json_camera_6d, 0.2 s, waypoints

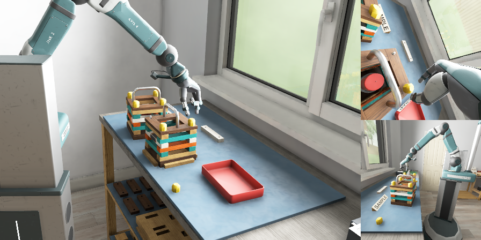R 43 -32 1400, 10 99 11, 70 -15 70, 20, tips 15 22 124, 15 71 125, 6 44 74. Base. Camera 714, 3 -92 -38
{"arm": {"position": [0.043, -0.032, 1.400], "rotation": [-0.705, -0.007, 0.710, 0.703, -0.147, 0.696], "gripper": 0.020, "thumb": [0.015, 0.022, 0.124], "index": [0.015, 0.071, 0.125], "middle": [0.006, 0.044, 0.074]}, "base": [0.000, 0.000, 0.000]}

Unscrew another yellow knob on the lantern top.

{"arm": {"position": [0.044, -0.027, 1.401], "rotation": [-0.528, -0.212, 0.822, 0.848, -0.081, 0.524], "gripper": 0.020, "thumb": [0.016, 0.022, 0.124], "index": [0.015, 0.071, 0.125], "middle": [0.006, 0.044, 0.074]}, "base": [0.000, 0.000, 0.000]}
